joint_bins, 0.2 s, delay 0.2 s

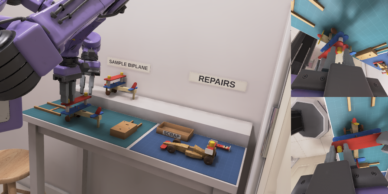R joints 126 -1 61 99 -35 -71 -7, 382 79 105, 0 0 -100, 95 31 0, 23. L joints 130 20 29 90 9 -75 86, 486 118 109, -31 -34 -89, 74 -67 0, 23. Torso joints 694. Base. Camera -89 -726 409, 71 64 -29, 69 -72 10

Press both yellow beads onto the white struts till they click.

128 128 128 127 129 128 128 61 129 130 130 128 127 126 131 61 128 128 128 128
